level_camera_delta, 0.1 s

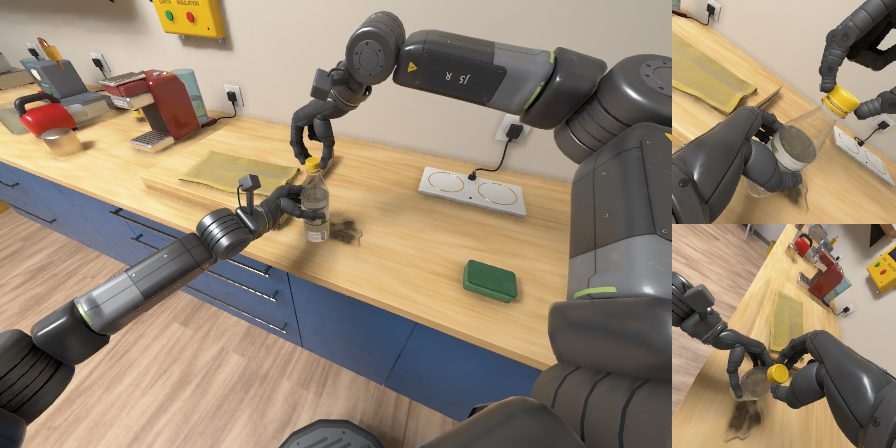R -40 262 455, 0 100 0, -83 0 56, 27, tips 15 26 124, 24 69 125, 6 67 125, -10 40 65, -21 39 59. L -43 382 460, 89 37 27, 29 0 -96, 54, tips 14 -7 124, 21 -75 125, 4 -76 125, -12 -76 122, -28 -73 109. Head -22 42. Camera 480, 1 70 72, 100 -1 0

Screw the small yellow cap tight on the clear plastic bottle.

R500500500500509500484t500503499i500496499m500497499r500500497l500500498 L500500500500500500485t501469495i499516497m500509498r500505499l500500500
